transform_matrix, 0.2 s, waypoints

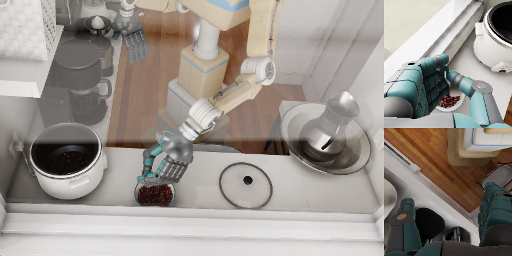R 305 -241 42, 0 0 -100, 0 100 0, 156, tips 0 -96 181, 43 93 184, 14 93 184, -14 93 184, -43 93 184. L 748 456 175, 72 -7 -69, -14 -99 -4, 0, tips 0 11 177, 43 -8 183, 14 -8 183, -14 -8 183, -43 -8 183. Camera 1168 918 1166, -51 -40 -76, -72 69 12
right matrix: -1.000 -0.001 -0.002 0.305 -0.001 1.000 -0.002 -0.241 0.002 -0.002 -1.000 0.042; gripper: 0.156; thumb: 0.000 -0.096 0.181; index: 0.043 0.093 0.184; middle: 0.014 0.093 0.184; ring: -0.014 0.093 0.184; little: -0.043 0.093 0.184
left matrix: 0.680 -0.139 0.720 0.748 -0.125 -0.990 -0.073 0.456 0.723 -0.040 -0.690 0.175; gripper: 0.000; thumb: 0.000 0.011 0.177; index: 0.043 -0.008 0.183; middle: 0.014 -0.008 0.183; ring: -0.014 -0.008 0.183; little: -0.043 -0.008 0.183

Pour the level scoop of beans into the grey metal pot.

right matrix: -1.000 -0.001 -0.001 0.305 -0.001 1.000 -0.001 -0.241 0.001 -0.001 -1.000 0.043
left matrix: 0.680 -0.139 0.720 0.748 -0.125 -0.989 -0.073 0.456 0.722 -0.041 -0.690 0.175; thumb: 0.000 -0.005 0.169; index: 0.043 0.000 0.179; middle: 0.014 0.002 0.179; ring: -0.014 0.001 0.179; little: -0.043 0.000 0.179
